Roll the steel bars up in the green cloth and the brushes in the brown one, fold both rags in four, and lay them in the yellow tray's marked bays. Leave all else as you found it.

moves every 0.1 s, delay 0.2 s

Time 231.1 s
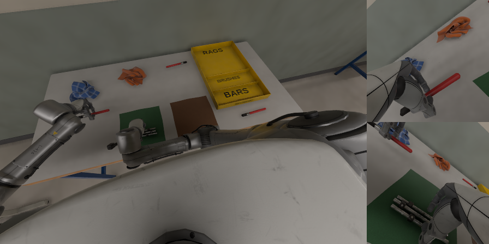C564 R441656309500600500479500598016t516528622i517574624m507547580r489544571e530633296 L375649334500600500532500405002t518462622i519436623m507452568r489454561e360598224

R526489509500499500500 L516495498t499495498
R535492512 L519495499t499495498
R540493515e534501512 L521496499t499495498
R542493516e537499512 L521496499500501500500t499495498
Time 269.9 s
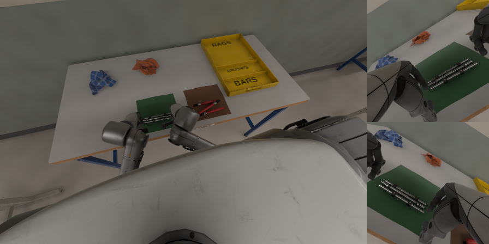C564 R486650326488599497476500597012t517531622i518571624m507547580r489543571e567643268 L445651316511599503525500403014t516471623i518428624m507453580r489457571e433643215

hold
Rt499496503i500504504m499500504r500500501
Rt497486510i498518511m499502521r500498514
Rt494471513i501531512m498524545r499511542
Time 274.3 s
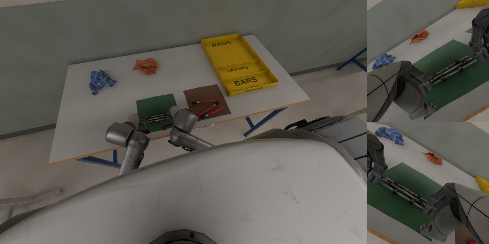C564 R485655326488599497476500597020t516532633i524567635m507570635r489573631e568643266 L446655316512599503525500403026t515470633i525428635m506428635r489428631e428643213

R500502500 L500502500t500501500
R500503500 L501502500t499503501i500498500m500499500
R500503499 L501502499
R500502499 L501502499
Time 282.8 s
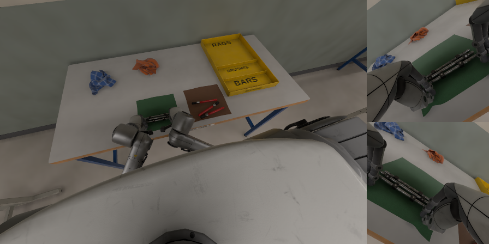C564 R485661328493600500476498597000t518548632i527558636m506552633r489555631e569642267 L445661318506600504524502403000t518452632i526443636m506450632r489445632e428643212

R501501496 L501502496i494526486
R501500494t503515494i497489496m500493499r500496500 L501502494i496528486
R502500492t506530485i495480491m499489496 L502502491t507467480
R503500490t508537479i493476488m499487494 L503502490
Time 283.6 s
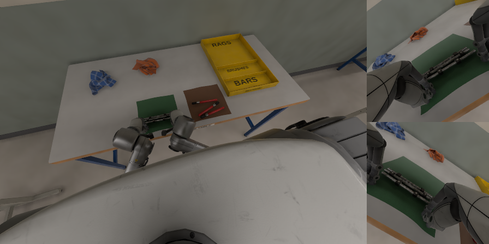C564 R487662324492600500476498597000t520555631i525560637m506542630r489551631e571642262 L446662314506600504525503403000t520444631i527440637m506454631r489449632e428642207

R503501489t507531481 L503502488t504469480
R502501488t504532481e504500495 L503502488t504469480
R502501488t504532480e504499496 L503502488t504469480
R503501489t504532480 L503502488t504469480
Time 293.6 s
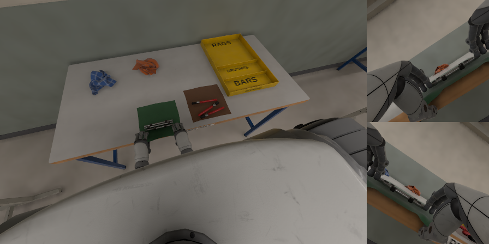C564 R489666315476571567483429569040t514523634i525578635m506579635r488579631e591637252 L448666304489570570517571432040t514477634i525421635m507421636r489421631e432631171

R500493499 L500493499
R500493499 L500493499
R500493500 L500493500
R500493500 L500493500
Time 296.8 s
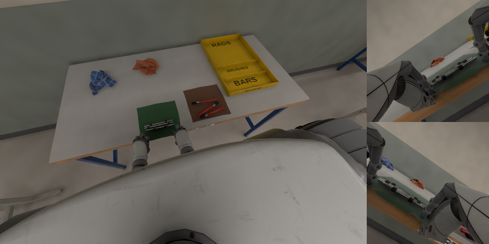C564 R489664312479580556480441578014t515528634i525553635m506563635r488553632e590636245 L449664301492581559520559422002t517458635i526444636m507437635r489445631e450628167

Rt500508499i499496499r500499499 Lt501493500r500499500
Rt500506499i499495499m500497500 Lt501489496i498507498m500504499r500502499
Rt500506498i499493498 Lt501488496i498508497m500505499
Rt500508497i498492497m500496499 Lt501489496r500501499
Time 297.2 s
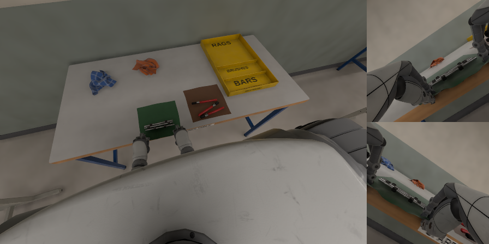C564 R490664312479581555480441578001t517539633i524552635m506559634r488553631e590636245 L449664301492581559520559422000t517455636i525444636m507437635r489446631e450628167

Rt500510497i498492497 Lt501490497r500501499
Rt501511496i497491496m500497499 Lt501490497i498509497
Rt501512496m500497499 Lt501490497
Rt501514495i497490495m500496499 Lt501491497
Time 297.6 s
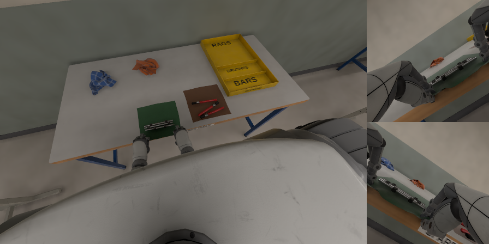C564 R490664312479581555480441578000t517540633i525551635m506557634r488552630e590636245 L449664301492581559520559422000t518454635i526443636m507441635r489446631e450628167

R500499500t501515495i497489495 L500499500t501490497e494501500
R500497501499500500500t501516495i497488495m499496499r500499500 L500497500t501490497e490502500
R500495501498500500500t501516494m499496498 L500495500499500500500t501490496
R500493500498500500500t501518493i498486493m500496498 L500493501498500499500t501488496i498509497
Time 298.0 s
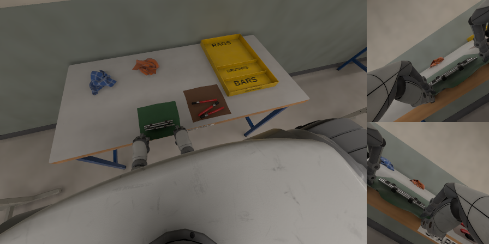C564 R490663312479581555480441578000t517541633i523553635m507556634r488552630e590636245 L449663301492581558520559421000t518454635i526444636m507441635r489447631e447629167

R500492500497500499500t502519493i498485494m500496499r500499500 L500492501497500499500t501487495i497510496m499501499
R499493502496500499500t502520492i498485493r500499499 L499492502496500499500t502486495m499502499
R499493503496500499500t502520492i496485493m500497499r500498499 L499493502495500499500t502485495i497511496
R499493503496500499500t502521491i493489495m500495498 L500494503495500499500t502485494
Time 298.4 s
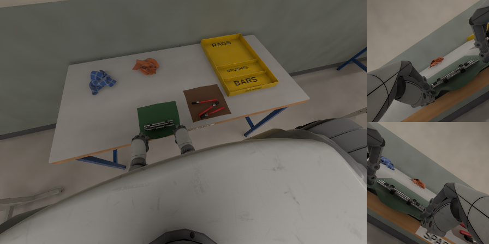C564 R489660313480583551479445581000t517543632i527549634m506554634r488551630e589637244 L449660302494583555520555419000t518453635i526444636m506441634r489447631e442630169

R499494502496501499500t502522490i493488494 L500495502496500499500t502484494i496513495m500502499
R500496501t502523490i493487494m499494497 L500496501t502483493
Rt502524489 L500497500499500500500t502482493i496513495m500503499r500501500
Rt503525488i493487493m499493496 Lt502481493
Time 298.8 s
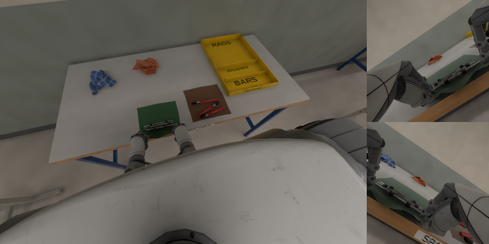C564 R489658313481586547479450584000t518543632i527549634m507553634r488549629e587637243 L449658302495586551521551416000t518452635i526444636m506442634r489447631e437631171

Rt503526488i493485493 Lt502480492i496515494
Rt503527487i493484492r500499500 Lt502479491r500501500
Rt503527487i494481491m500493497 Lt502478491i494515494m500504498
Rt503529485i494480490m500492496 Lt502478490r500502499
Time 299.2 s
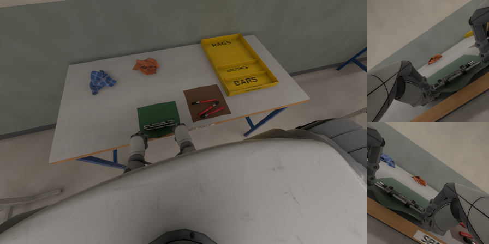C564 R489658313481586547479450584000t518544632i525551635m506553634r488549629e587637243 L449658302495586550521550416000t518451634i529446636m506442634r489448631e436631172

Rt503530485r500499500 Lt503477490i492515494
Rt504531484m500492496 Lt503476489
R500499500500499500500t504532483i493479489r500498499 Lt503475488i492515493m500505497
Rt504533482m499491495 Lt503475488i495518492
Rt504534481i493478488m498490494 Lt503474487i495520491
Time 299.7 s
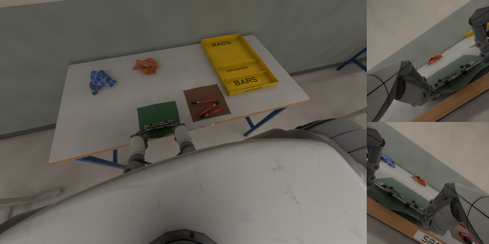C564 R489658313481586547479450584000t518544632i525551635m507553634r488548629e587637243 L449658302495586550521550416000t519450634i525444636m506443634r489450630e437631172

Rt504534481i492478488m498489494 Lt503473487m500505498
Rt504535480i492477487 Lt503472486i495523490m500506498r500501500
Rt504535480 Lt503471485m500506497
R500500500499500500500t504535480 L500500500499500500500t504470484i494524489
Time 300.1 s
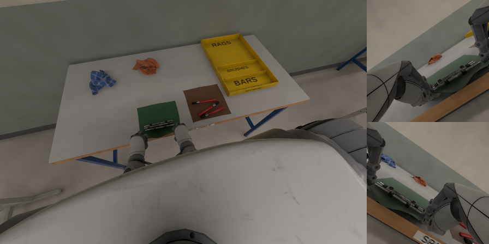C564 R489658313481586547479450584000t518545632i526552635m504550633r488547628e587637244 L449658302495586550521550416000t519450634i526443637m506443634r489450630e437631172

R500498501498500499500t504534480 L499498502498500500500t504469484i493524489r500501500
R500496503495501499500t504534480 L499496504496500499500t504468483m499506497
R499494505492501498500t504534480 L498494505492500498500t504467482i493525489r500502499
R499492507490500497500t504534480e487505509 L497492507489500497500t504466481i491525488m500507496
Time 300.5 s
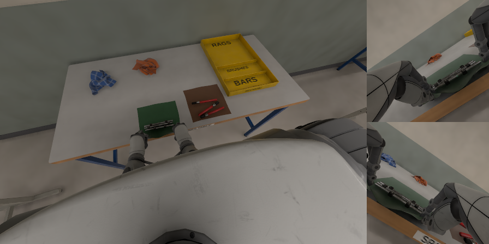C564 R489658314482588544478453586000t518546632i526552635m503550633r488546628e586638244 L448658303495588548521548415000t519449634i528444636m506443634r489451630e434632174

R499491508489500497500t504534481e485506513 L497491509488500497500t504465480
R499491509488500497500t504534481e481506513 L497491510487500497500t505464479i491526487m500507496
R498492510487500496500t504534481e477507514 L498492510487500497500t505463479
R498492510487500496500t504533481e476507517 L498492510487500497500t505463478i490527486m499508496
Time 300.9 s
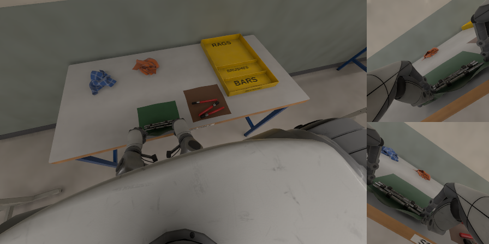C564 R489655317485594529477468592000t518546632i526553635m503550633r488546628e580640248 L447655306499595533523532408000t519449634i527443636m507444634r489453629e428637186

R498493511487500497500t504533481 L497493511487500497500t505462478i490528486r500501500
R498495512487500497500t504533481 L497494512486500497500t505462477
R497495513487500496500t504533481e480503533 L496495513486499497500t505462477
R497496513487500496500t504533481e486501543 L497496513487500497500t505462476m500509495
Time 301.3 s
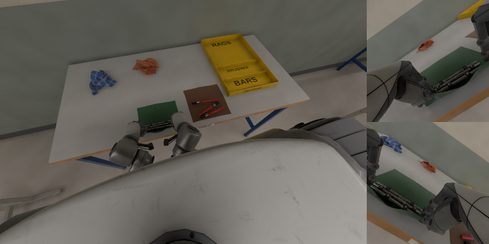C564 R488653321490599511476487596000t518547632i526553635m503550633r488546628e571643255 L446653310504599514524513404000t519447633i528443637m506444634r489453629e425641202

R498497513487500496500t504533481e490498545 L497497513487500497500t505462476
R498499513487500496500t504533481e489497541 L497499513487500497500t505462476
R498500513487500497500t504533481e487496534 L497500512487500497500t505462477i489529485e489498540
R497501513487500497500t504533481e489495533 L496501512487500497500t505463477e483496540
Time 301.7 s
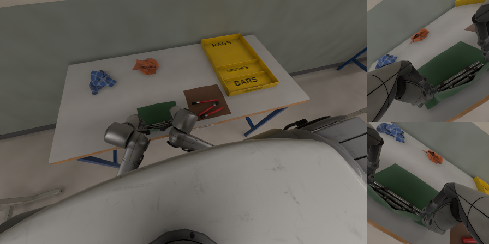C564 R487652325495600492475507597000t518547632i526553635m503550633r488546628e566642272 L445653315509599495524493403000t519447633i528442637m507444634r489454629e425643219

R497502512488500497500t504533481e490494533 L495502513487500498500t505463477e488495537
R497503513488500496500t504533481e489493529 L496503513487500497500t505463477e495495535
R498504512487500497500t504533481e491492528 L498504512488500497500t505463477e491493532
R498504511487500497500t504533481e493491528 L498505511488500497500t505463477e486491530
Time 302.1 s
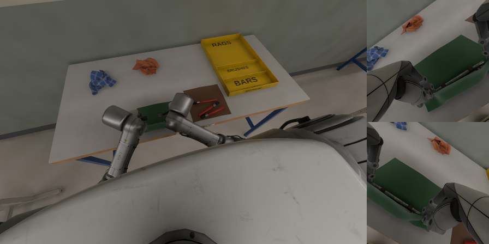C564 R486654330500596473476526594000t518547632i526553635m503550633r488546628e561640284 L443654319513596476523474406000t519447633i528443637m507444634r489454629e421641234

R498505511488500497500t504533481e494492525 L497506511488499497500t505463477e488491528
R497505510490500497500t504533481e495492522 L497505510490499497500t505463477e489491524
R498504507493500498500t504533481e499493519 L498503507493500498500t505463477e489492518
R500502504495500499500t504532481e501494514 L499502503495500499500t505463477e491494512
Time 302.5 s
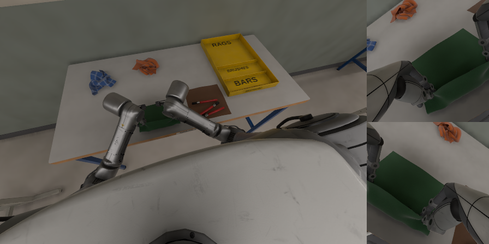C564 R485656334504590457478543587000t518547632i526553635m503550633r488546628e559637294 L443656323518590461522457412000t519447633i529443637m507444634r489454629e416637245

Rt504532481e501497507 Lt505463477
Rt504532481 Lt505463477
R500500499t504532481 Lt505463477
Rt504532481 L500499500t505463477
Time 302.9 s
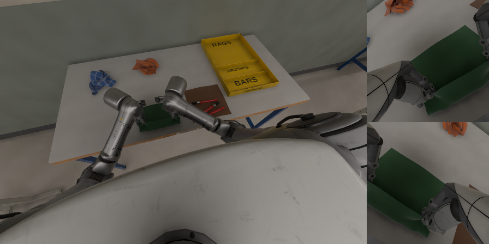C564 R485656335505588453478547585000t518547632i526553635m503550633r488546628e559635298 L442657324518588456522453414000t519447633i529443637m507444634r489454629e413636247

Rt504532481 Lt505463477
Rt504532481 Lt505463477
Rt504532481 Lt505463477
Rt504532481 Lt505463477
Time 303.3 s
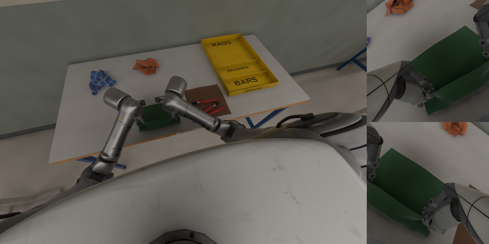C564 R485657335505588453478547586000t518547632i526553635m503550633r488546628e559635298 L442657324519588457522453414000t519447633i529442637m507444634r489454629e413636248

R500499500t504532481 L500500500t505463477
R500500502501500500500t504532481 L500501502t505463477
R499501504t504532481 L499501503501500501500t505463477
R499502505501500500500t504532481 L499502504t505463477
R499503505502500500500t504532481 L499503505501500500500t505463477
R499503505t504532481 L499503505502500500500t505463477
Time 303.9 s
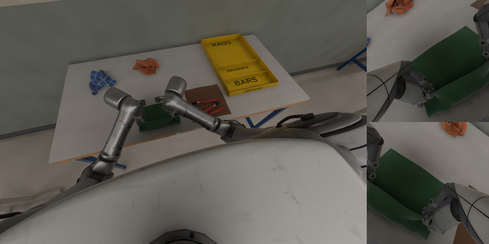C564 R485657336505588453478546586000t518547632i526553635m503550633r488546628e559635298 L442657325518589457522454414000t519447633i529443637m507444634r489454629e413635248

R499503504502500501500t504532481 L499502505503500501500t505463477
R499503504502500501500t504532481 L499503504t505463477
R500503503502501501500t504532481 L499503503502500500500t505463477
R500502503502501501500t504533481 L499502502t505463477
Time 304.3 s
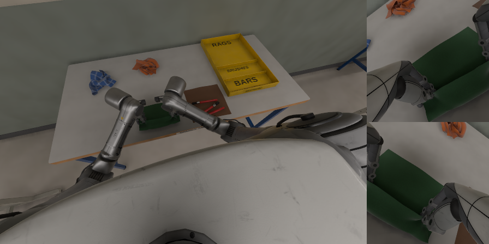C564 R484659338504590456478544587000t518547632i526553635m503550633r488546628e560635299 L441659328517590459522456413000t519447633i529443637m507444634r489454629e413635248

Rt504533481 Lt505463477
Rt504532481 L500500500501500501500t505463477
Rt504532481 Lt505463477
Rt504532481 Lt505463477
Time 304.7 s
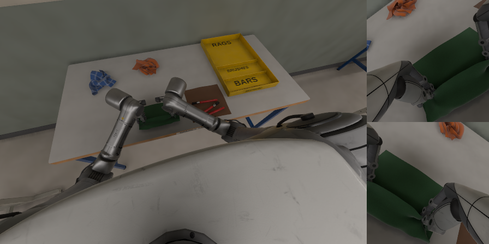C564 R484660340503590457478542588000t518547632i526553635m503550633r488546628e560635299 L441660329518590461522457412000t519447633i529443637m507444634r489454629e412635248

Rt504532481 Lt505464477
Rt502524487i494484492m502496497r500505501 Lt503474485i492522490m499505497r500495501
R500498500t499504498i498499498m502508501r500515504 L500498500t499499496i496504497m499495500r500487502
Rt497487502i499514500m502517502r500519503 Lt497519501i498492499m500489501r500483502
R500497501t497483503i498515501m502516502r500518502 L500497501t496522502i498493498m500488502r500481502
